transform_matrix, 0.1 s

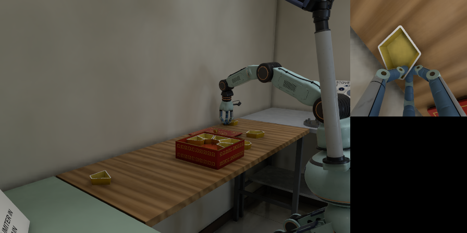R 637 -235 24, 8 -15 -99, -45 88 -17, 0, tips 0 -9 146, 6 4 145, -4 4 146. Base. Camera -379 1378 447, 66 -73 -20, -74 -67 0
matrix: -0.892 -0.446 0.076 0.637 -0.452 0.880 -0.148 -0.235 -0.001 -0.166 -0.986 0.024; gripper: 0.000; thumb: 0.000 -0.009 0.146; index: 0.006 0.004 0.145; middle: -0.004 0.004 0.146
base: 0.000 0.000 0.000

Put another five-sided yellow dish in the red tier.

matrix: -0.892 -0.446 0.076 0.637 -0.452 0.880 -0.148 -0.234 -0.001 -0.166 -0.986 0.033; gripper: 0.019; thumb: 0.000 0.012 0.133; index: -0.016 -0.010 0.127; middle: 0.019 -0.011 0.126
